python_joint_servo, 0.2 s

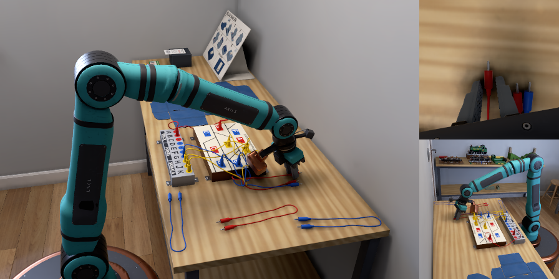R joints 9 7 109 5 45 165, 762 -92 815, 33 1 -94, 5 -100 1, 22. Camera 20 -981 1604, 37 78 -51, 90 -43 1
arm.servo_j([0.149, 0.122, 1.895, 0.086, 0.791, 2.888])
arm.gripper.move(0.022)

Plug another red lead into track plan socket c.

arm.servo_j([0.152, 0.122, 1.896, 0.099, 0.789, 2.879])
arm.gripper.move(0.000)
